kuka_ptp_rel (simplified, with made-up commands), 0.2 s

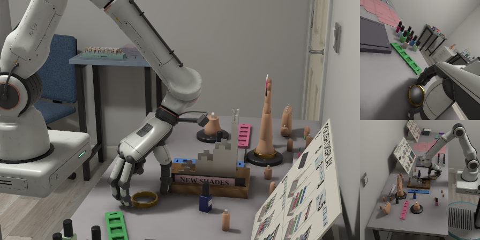R joints -9 22 121 -46 83 134, 425 -35 24, 0 0 -100, -71 -70 0, 88, tips 21 12 177, 34 121 178, 9 121 178, -14 57 94, -30 55 85. Torso joints 482. Base. Camera 796 -1126 627, -23 91 -33, 97 24 -1

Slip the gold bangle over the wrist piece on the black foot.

PTP_REL {A1 0.05, A2 0.32, A3 0.10, A4 0.10, A5 -0.50, A6 0.32}
GRIP(87.8)
